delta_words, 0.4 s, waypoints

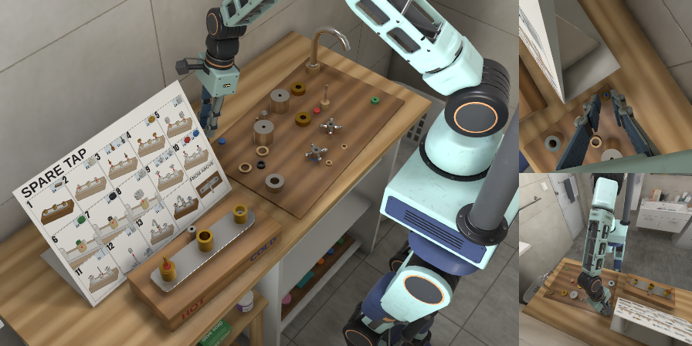R -136 1017 1010, -22 97 -12, -49 0 87, 22. Base. Camera 1126, -1 76 65, 100 1 0

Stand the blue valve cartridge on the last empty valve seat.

R left 1 down 45 near 4 tipaway 0 B500500500
